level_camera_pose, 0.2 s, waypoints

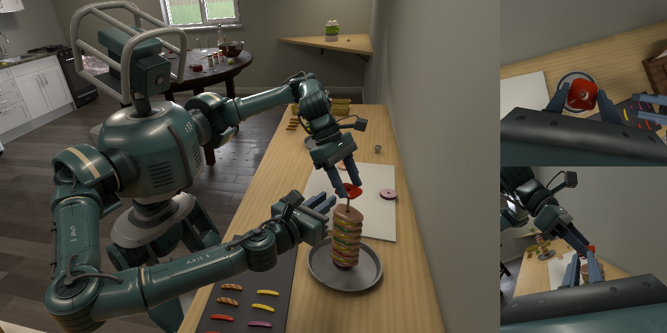R 131 421 565, 72 3 69, 69 1 -72, 14. L 199 437 629, 34 87 -36, -73 0 -68, 52. Base. Camera 704, -4 50 87, 100 9 0
R533605391572503569569501428014 L550609407534587464427500432052 B500500500

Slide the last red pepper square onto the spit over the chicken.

L550610407534587463427500432051
